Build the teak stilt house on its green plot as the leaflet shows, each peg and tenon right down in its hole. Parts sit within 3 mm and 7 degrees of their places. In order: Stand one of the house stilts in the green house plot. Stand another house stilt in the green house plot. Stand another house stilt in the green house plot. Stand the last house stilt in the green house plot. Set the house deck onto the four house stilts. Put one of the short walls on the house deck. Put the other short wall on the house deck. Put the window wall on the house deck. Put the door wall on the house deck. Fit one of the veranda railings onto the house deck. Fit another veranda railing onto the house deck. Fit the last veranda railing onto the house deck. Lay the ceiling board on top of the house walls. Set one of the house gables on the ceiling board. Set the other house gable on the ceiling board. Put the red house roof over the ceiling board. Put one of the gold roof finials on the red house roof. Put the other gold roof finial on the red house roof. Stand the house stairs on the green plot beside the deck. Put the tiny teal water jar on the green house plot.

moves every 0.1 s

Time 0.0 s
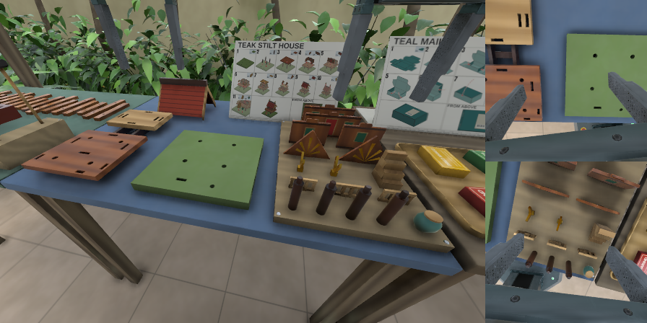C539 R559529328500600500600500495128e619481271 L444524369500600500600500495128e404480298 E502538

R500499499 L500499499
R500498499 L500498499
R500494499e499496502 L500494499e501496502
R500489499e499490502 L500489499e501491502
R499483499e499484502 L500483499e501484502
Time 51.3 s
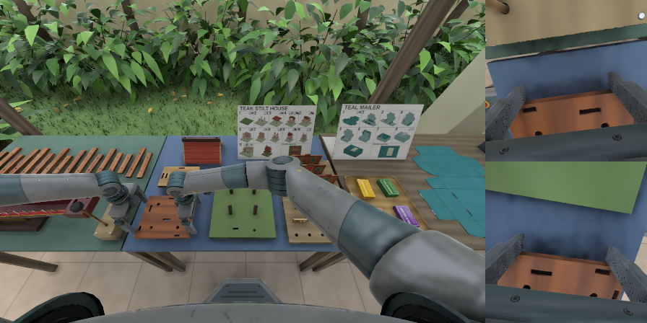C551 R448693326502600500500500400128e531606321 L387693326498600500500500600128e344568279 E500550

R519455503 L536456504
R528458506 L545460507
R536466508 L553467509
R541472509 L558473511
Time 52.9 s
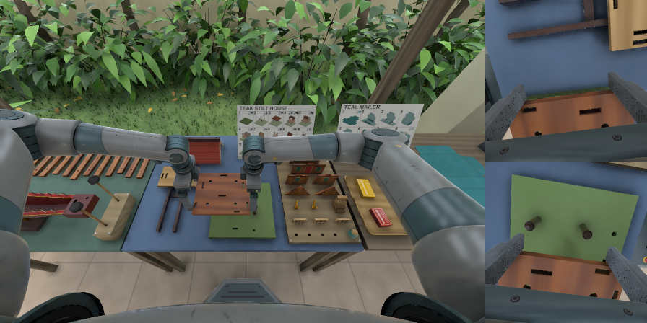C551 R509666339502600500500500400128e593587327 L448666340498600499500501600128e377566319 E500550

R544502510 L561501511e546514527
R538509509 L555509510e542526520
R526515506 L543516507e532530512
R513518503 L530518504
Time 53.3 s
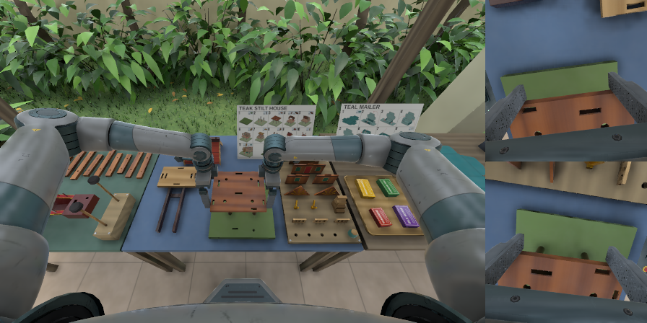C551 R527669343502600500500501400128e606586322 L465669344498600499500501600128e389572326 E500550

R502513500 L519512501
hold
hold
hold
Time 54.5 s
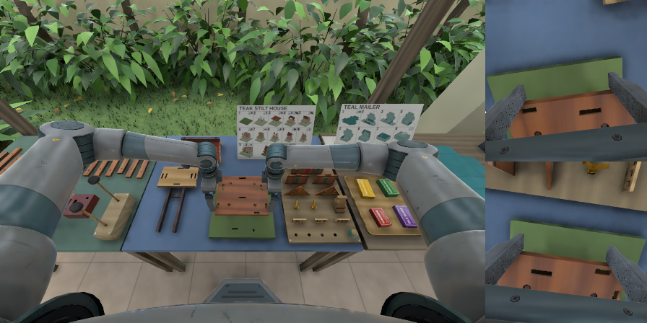C551 R529678343503600501499501400128e606591320 L468678344499600500501500600128e392579325 E500550

L508500499
hold
hold
R499496499 L500497499
R506492499 L493493499
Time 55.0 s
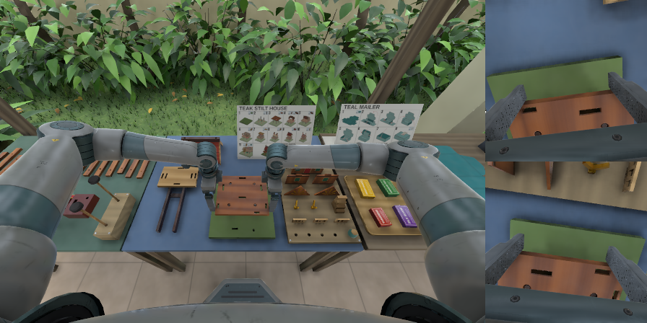C551 R529678343502600501499501400128e607591320 L468678344500600500501500600128e392579325 E500550

R509481499 L490481499
R511471500 L489471500501501499500e486481497
R513466504 L488467504500505500500e488476499
R519468511500500500489 L484469509500510500500
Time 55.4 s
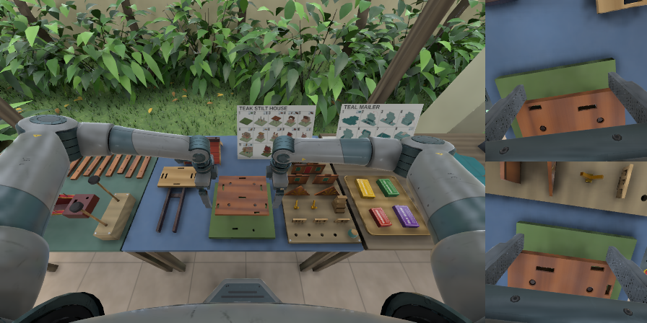C551 R533669344501600501499501400128e611586319 L464669346501600501505499600128e387574324 E500550

R529475521 L477476515500516500500
R536483527500499500466 L472482519500520500500
R538491529 L469487521500522500500
R536495526500500500475 L468490522500523501500
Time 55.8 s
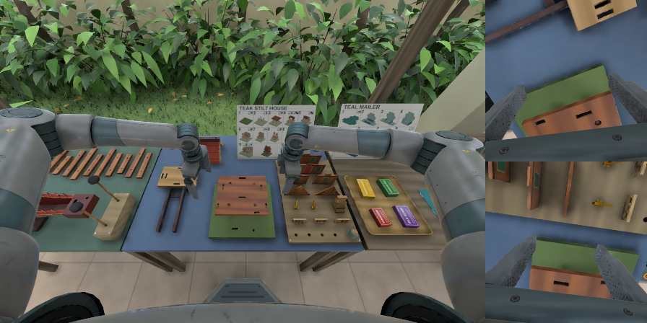C551 R543664352501600501499501400092e618580316 L456664351501600500524499597128e381567322 E500550

R532498524500500501500 L468493522500523501500
R531500523500500501474 L467494522500523501500e488490493
R531502523 L467495522500523500500e490491494
R531504523500500500490 L467496523501523500500e489492493
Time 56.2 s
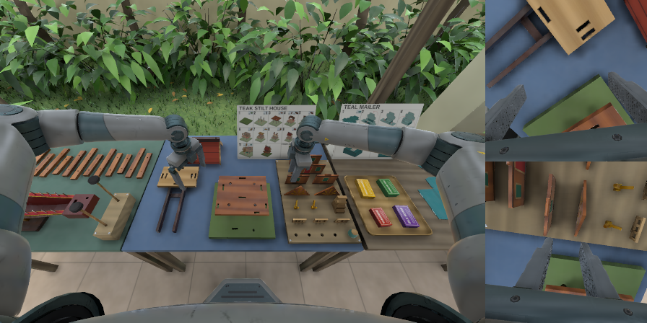C551 R554664360500600500499500400041e623579313 L445662359500600500549500587128e376564319 E500550

R532508524 L467497523501524500500e491494494
R532513524 L467497522500524501500
R526517519 L467497523500524501500
R518518513 L468498522500523501500
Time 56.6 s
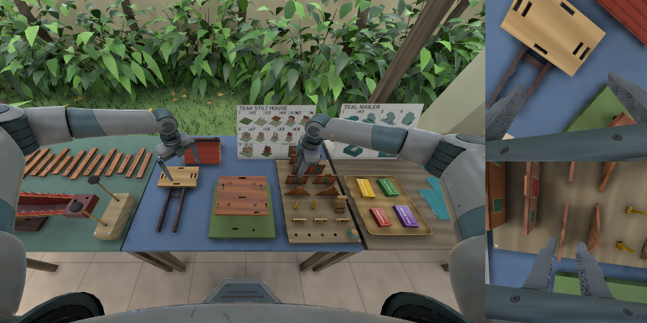C551 R565668369500600500499500400031e625579312 L433661368500600500574500567128e373562316 E500550

R509513506 L467500522500523500500
L467502522500523500500
L468506521501522500500
L472509519501521500500
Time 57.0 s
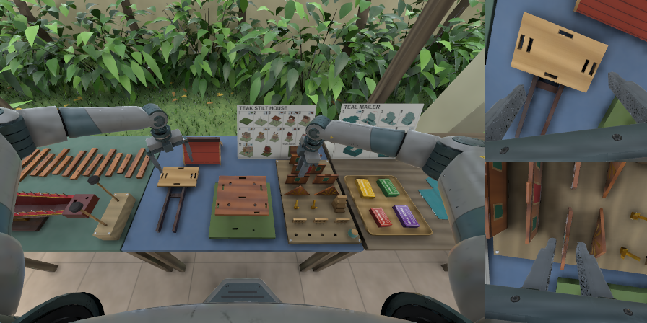C551 R567671370500600500499500400031e624581311 L423662375500600500588500548128e371562315 E500550

L478513515501516500500
L485515510500511501500
L491511505
hold
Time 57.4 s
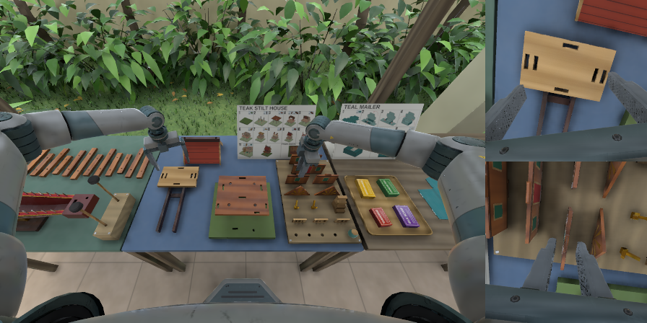C551 R567671370500600500499500400031e625580311 L417666379500600499594500534128e372565315 E500550

hold
hold
hold
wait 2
L500500499
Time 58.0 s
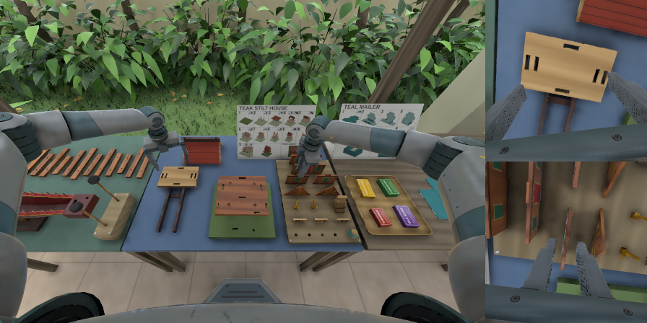C551 R567671370500600500499500400031e624580311 L417667380500600500594500534128e372566315 E500550

hold
hold
R500507499
R500515499
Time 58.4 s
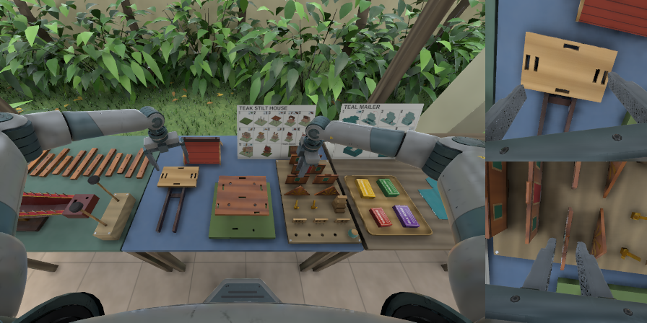C551 R567671370500600500499500400031e624581311 L416667380500600500594500534128e372566315 E500550

R501523498500499500500
R501525499
R500523499
R500519499
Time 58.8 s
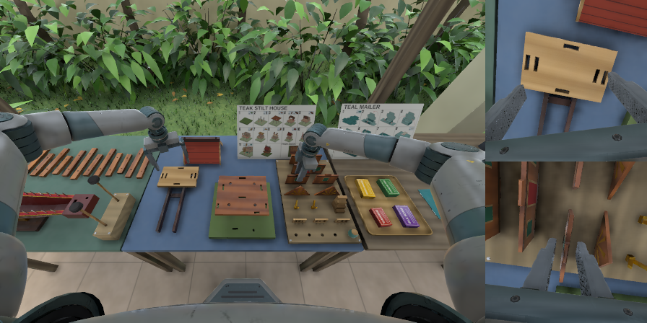C551 R567680370500600500500500400031e623585311 L416667380500600500594500534128e372566315 E500550

hold
hold
R500500499
R500500499500500500468
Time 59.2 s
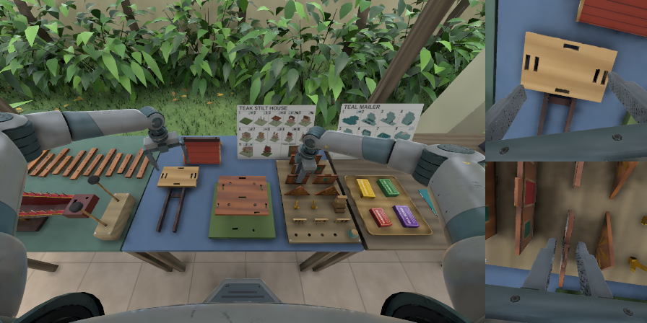C551 R567683370500600500500500400031e622586311 L417667380500600500594500534128e372566315 E500550

hold
hold
hold
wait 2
R500488499
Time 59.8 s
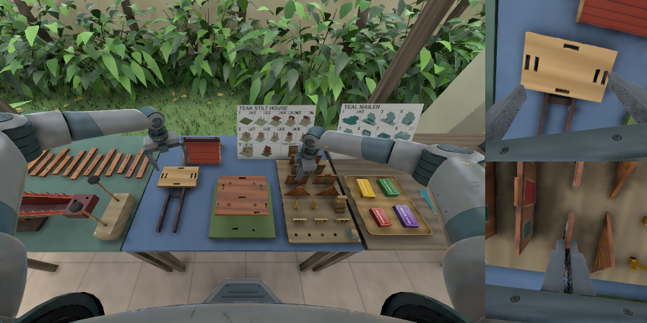C551 R567683370500600500500500400005e622587311 L416667380500600500594500534128e372566315 E500550

R500477499
R497462498500496500500
R492454497500491500500 L500498498
R483451495500484500500
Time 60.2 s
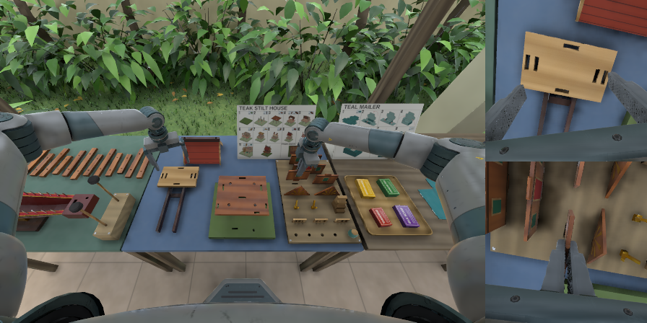C551 R565671370500600501506501400005e624582311 L416667379500600500594500534128e371566315 E500550

R475454493500479500500
R465461491499476500500
R458468490499475500500e480484519
R453477489499475500500
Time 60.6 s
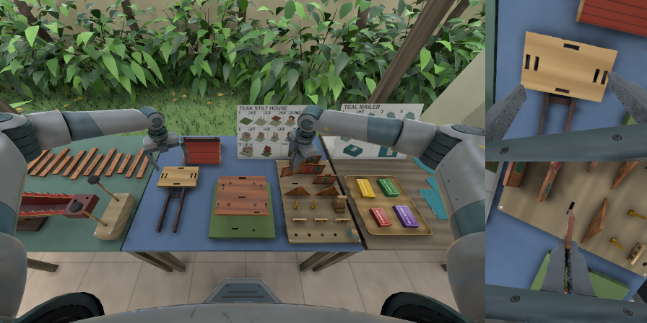C551 R553658367500600500533500406005e621575315 L416667379500600500594500534128e371566315 E500550

R450483489500475500500
R448488488500475500500
R448490488500475500500
R447492487500476500500
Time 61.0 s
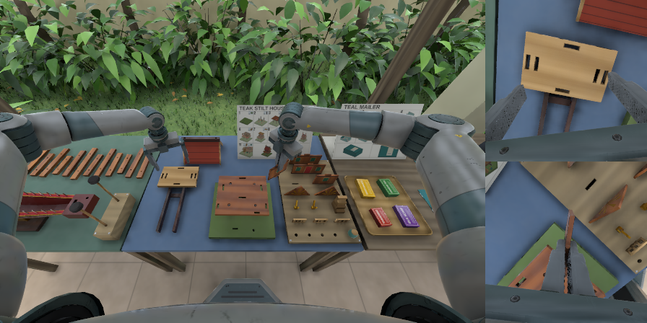C551 R536654364500600500559500420005e611573323 L417667379500600500594500534128e372566315 E500550

R447493487500476501500
R447494488500475501500
R448494488500475501500
R448494488500475500500
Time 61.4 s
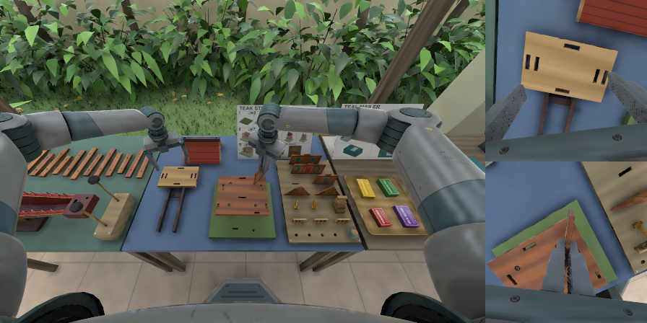C551 R518652360500600500580500440005e599573329 L417667379500600500594500534128e372566315 E500550

R448493487500475500500
R448494487501475500500
R448494487501475500500
R448496488500476501500
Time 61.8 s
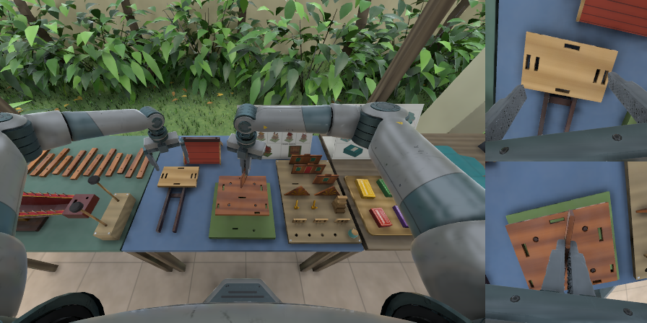C551 R500651356500600500594500466005e584572334 L417667379500600500594500534128e372566315 E500550

R448497488500476501500
R449501488500476501500
R452505488501478500500
R462511491501484500500
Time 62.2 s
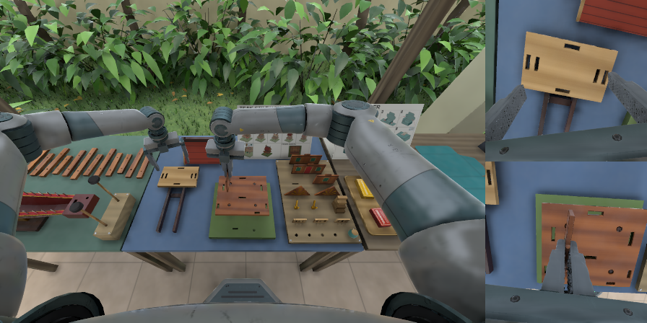C551 R483652353500600500600500493005e568573336 L417667379500600500594500534128e372566315 E500550

R474515493500490500500
R487512496
hold
R499501498
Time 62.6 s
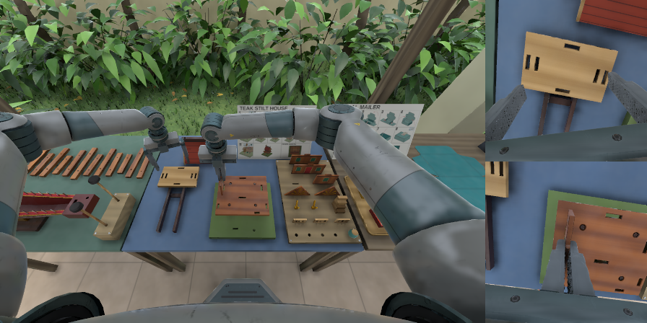C551 R478656352500600500600500499005e561575336 L417667379500600500594500534128e372566315 E500550

hold
hold
R501499499
R502501499
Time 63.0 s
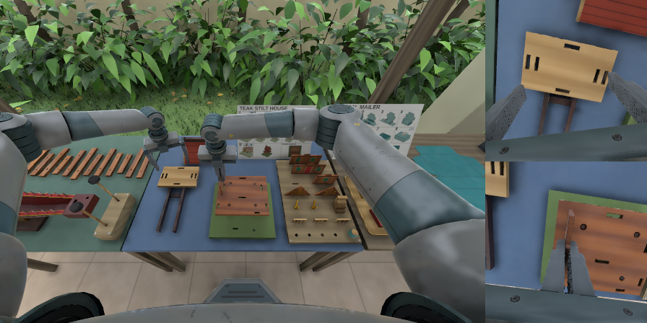C551 R478656352500600500600500499005e560575336 L417667379500600500594500534128e372566315 E500550

R503504500501500500500
R503507499
R502509499
R501510499
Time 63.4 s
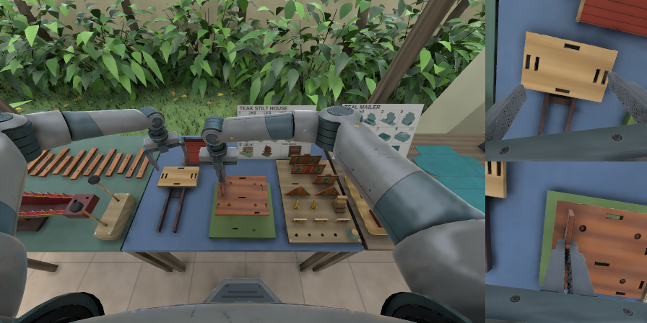C551 R478658352500600501600500499005e561577336 L417667379500600500594500534128e372566315 E500550

R500511499
R501509499
hold
hold
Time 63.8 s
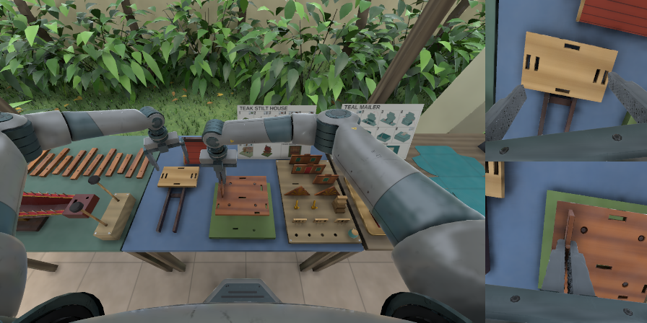C551 R478661352500600500600500499005e560578336 L417667379500600500594500534128e372566315 E500550

hold
R501501499501500500521
hold
hold
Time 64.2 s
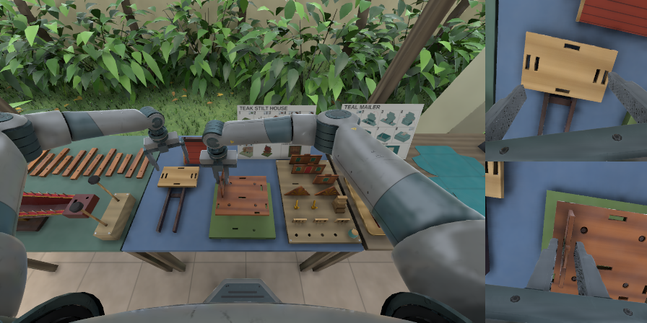C551 R478662352500600501600500499026e560579336 L417667379500600500594500534128e372566315 E500550

R501498499
R501491499
R501478499
R503464499
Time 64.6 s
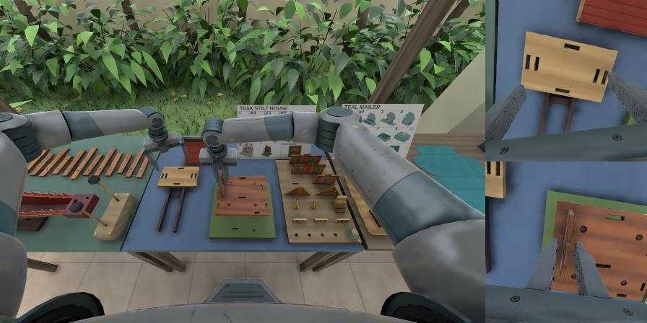C551 R478659352500600501600500499026e561577336 L417667379500600500594500534128e372566315 E500550

R506455499
R516456501500504500500
R532465503500510500500
R548477506499516500500
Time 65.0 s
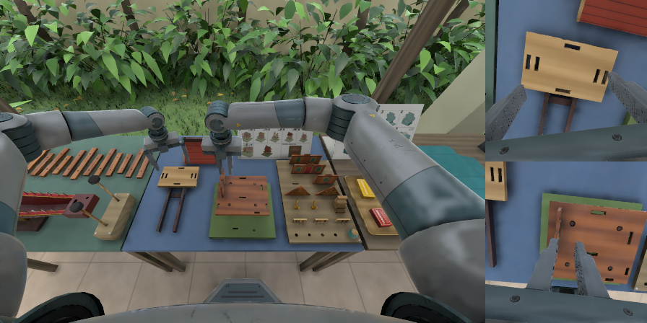C551 R484644353500600501600500492026e566569337 L417667379500600500594500534128e372566315 E500550

R560490508499521501500
R566500509499523501500
R568507509500524500500
R567510508500525500500
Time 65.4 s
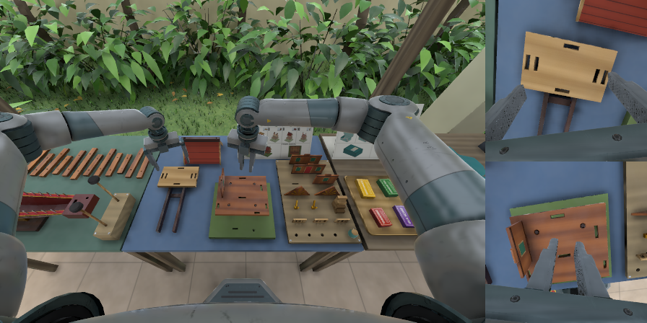C551 R506644356499600501594501466026e585568334 L417667379500600500594500534128e372566315 E500550

R566512508500525500500
R566513509500525500503
R567513509499524500500e549503478
R568513509499525499500
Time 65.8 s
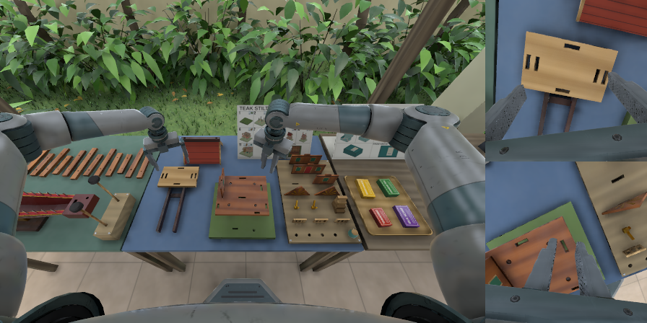C551 R525648359499600501582501443029e604570327 L417667379500600500594500534128e372566315 E500550

R568512509500525500500
R567513509500525500500
R567512509500524500500
R567513509500524499503
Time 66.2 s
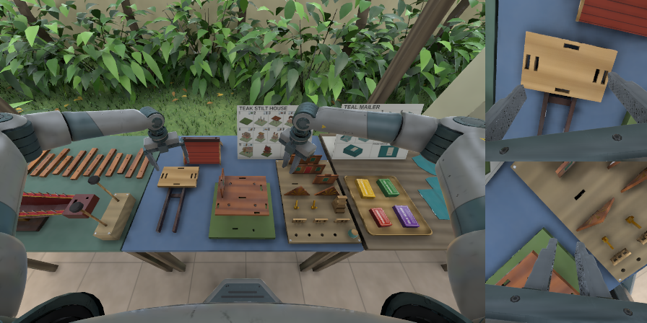C551 R551654362499600500560500420030e620571317 L416667379500600500594500534128e372566315 E500550

R567512509500524499500
R567512509500525500500
R567512509500525500500
R566514509500525500500
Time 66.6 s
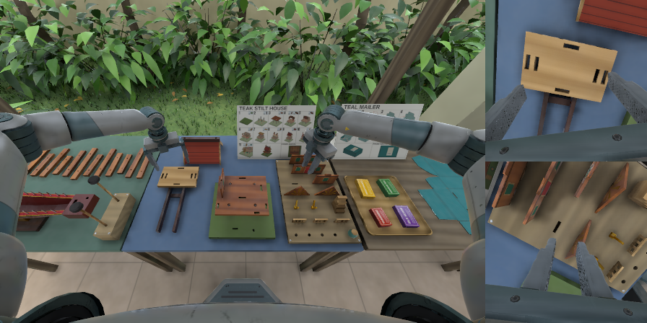C551 R573658366499600500534500406032e631572308 L416667379500600500594500534128e371566315 E500550

R566515508500525499500
R563518508500524499500e517503481
R560522508501522499500e513505484
R550524507501518500500e508507489
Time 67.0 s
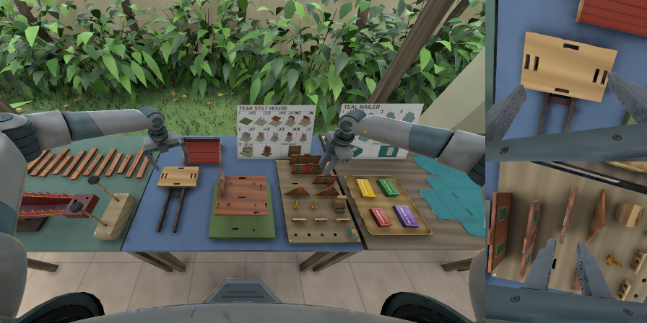C551 R594665369500600500507500400032e638573300 L416667379500600500594500534128e371566315 E500550

R536525504501511500500
R521520502
hold
hold
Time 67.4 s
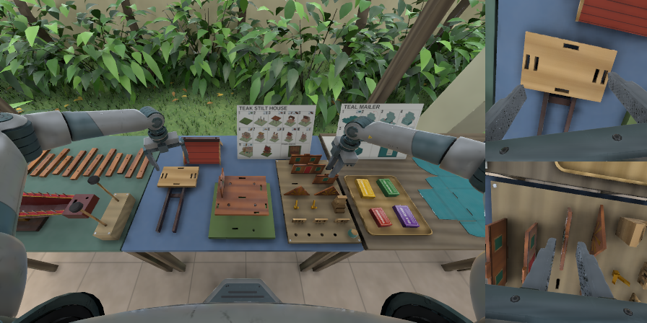C551 R602671370499600500500500400032e639576298 L416667379500600500594500534128e371566315 E500550

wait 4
R499498499
hold
hold
R499499499
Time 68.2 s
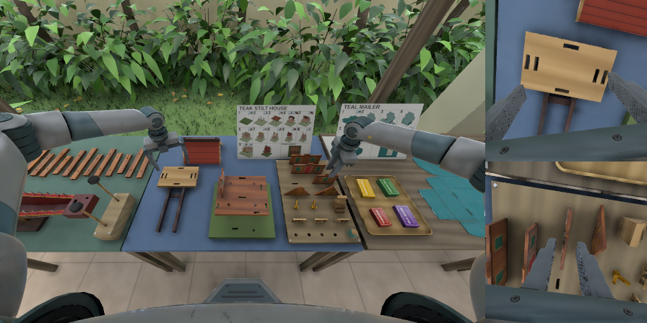C551 R602671370500600500500500400032e639576298 L416667379500600500594500534128e371566315 E500550

hold
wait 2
R500507499
R500515499
R500523499
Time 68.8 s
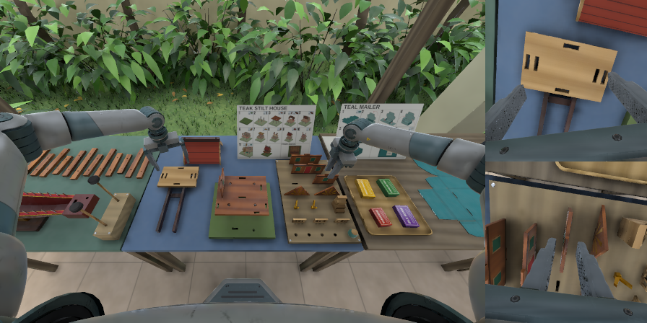C551 R602674370500600500500500400032e639577298 L416667379500600500594500534128e371566315 E500550

R500525499
R500523499
R500518499500500499500
R499511499
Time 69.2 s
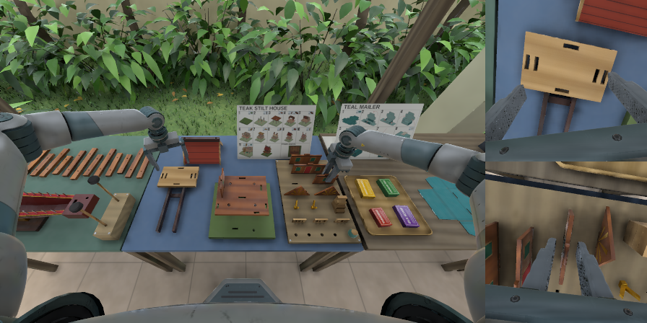C551 R602681370500600500500500400032e637581299 L416667379500600500594500534128e371566315 E500550

hold
hold
R500499499500500500468
hold
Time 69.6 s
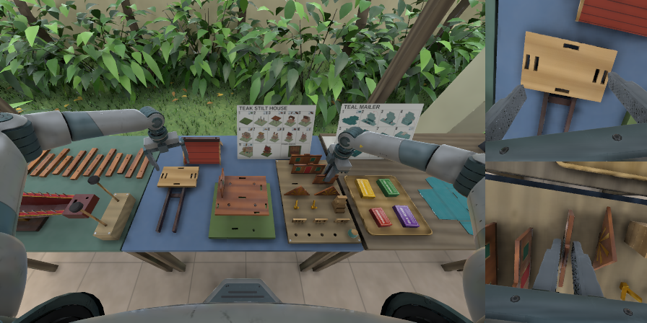C551 R602683370501600500500500400017e636582299 L416667379500600500594500534128e371566315 E500550

hold
hold
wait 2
R500488499
R498478499
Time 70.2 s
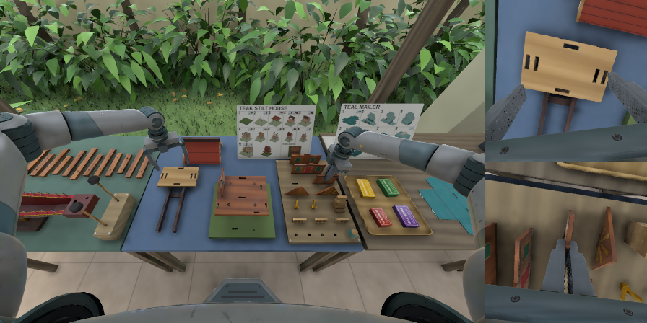C551 R602682370501600500500500400005e636582299 L416667379500600500594500534128e371566315 E500550

R491468500500496500500
R482465500500492500500
R471467500500485500500
R463472500500480500500
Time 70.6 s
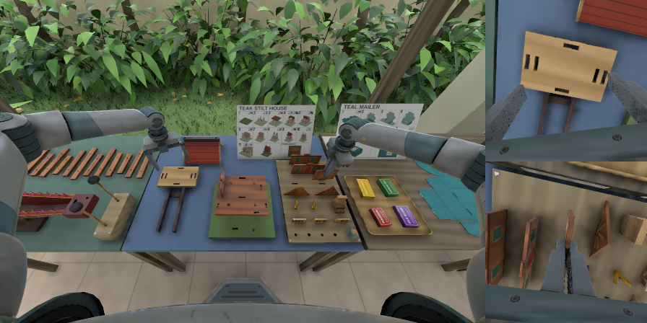C551 R598673370500600500505500400005e637577300 L416667379500600500594500534128e371566315 E500550

R457478500499476500500
R455481499499475500500
R454483498500475500500e481493521
R454484497500475500500
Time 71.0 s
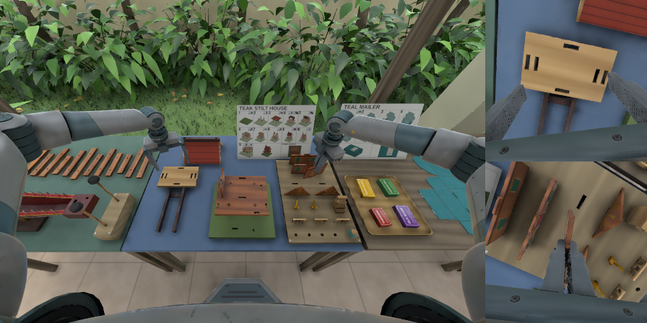C551 R582665371501600500536500407005e633575305 L416667379500600500594500534128e371566315 E500550

R454486495500475501500
R454486494500475501500
R454487492500475501500
R454487490500475500500
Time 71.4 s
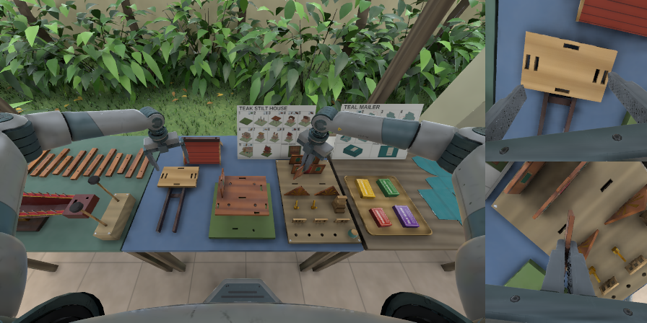C551 R566661369500600500562500421005e627573311 L416667379500600500594500534128e372566315 E500550

R455487489500475500500
R455487487500475500500
R456487485500475500500
R456487483500475500500
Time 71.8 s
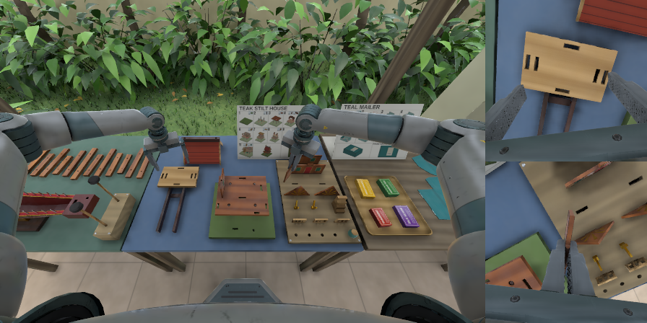C551 R553657366500600500580500440005e620572317 L416667379500600500594500534128e372566315 E500550

R456488482499475501500
R457489481499475500500
R457490479500475500500
R457492478500475500500e471496517
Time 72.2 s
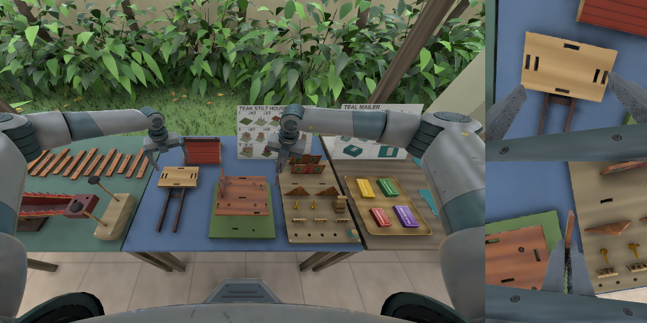C551 R536653359500600500595500469005e612571323 L417667379500600500594500534128e372566315 E500550

R458496478500476501500
R461500479500478501500
R469507483500484501500
R478511487500490500500
